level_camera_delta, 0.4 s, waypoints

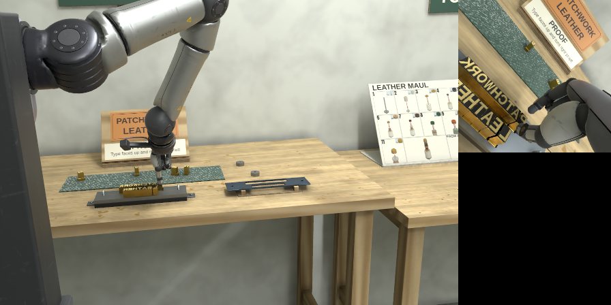R -192 389 1114, -2 100 1, -12 -2 99, 9, tips 13 27 105, 12 59 106, 5 38 52, -8 36 46. Base. Camera 435, -1 28 96, 100 3 0

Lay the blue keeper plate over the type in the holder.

R500480500501500500499t500501500i502503500m500500501r500499501
